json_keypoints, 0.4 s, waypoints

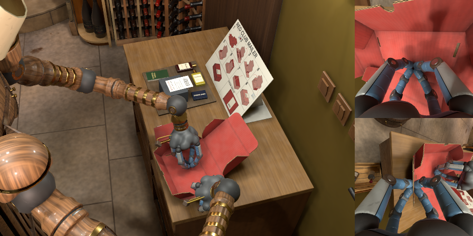R 624 -183 906, 0 50 -86, 71 60 36, 6, tips 0 -14 172, 11 0 171, 0 11 170, -13 -1 171. L 645 17 820, 3 -39 -92, -69 65 -30, 7, tips 0 12 174, 15 0 176, 0 -15 176, -12 -1 175. Base. Camera 224 -901 2329, 24 59 -77, 93 -38 0
{"right": {"points": [623.2, -243.7, 1009.9, 614.4, -191.1, 901.6, 632.9, -175.5, 910.8], "thumb": [0.0, -14.4, 172.4], "index": [11.0, 0.0, 170.7], "middle": [0.2, 11.2, 170.2], "ring": [-13.0, -0.8, 170.8]}, "left": {"points": [640.9, 63.6, 930.2, 635.3, 25.6, 815.7, 654.2, 7.7, 823.9], "thumb": [0.0, 11.9, 173.7], "index": [14.8, -0.1, 176.0], "middle": [0.4, -15.0, 176.3], "ring": [-12.5, -0.5, 175.0]}, "base": [0.0, 0.0, 0.000]}

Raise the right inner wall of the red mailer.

{"right": {"points": [623.5, -242.8, 1008.8, 616.9, -188.4, 901.6, 631.1, -176.3, 908.7], "thumb": [0.0, -9.0, 169.2], "index": [-1.0, 0.0, 162.7], "middle": [1.0, 1.2, 164.4], "ring": [-4.0, 4.0, 165.7]}, "left": {"points": [640.3, 62.4, 925.6, 630.4, 27.9, 809.4, 657.7, 2.0, 821.5], "thumb": [0.0, 19.9, 178.7], "index": [18.9, -0.1, 178.1], "middle": [0.4, -18.6, 178.5], "ring": [-18.7, 0.3, 178.0]}, "base": [-0.1, 0.0, 0.001]}
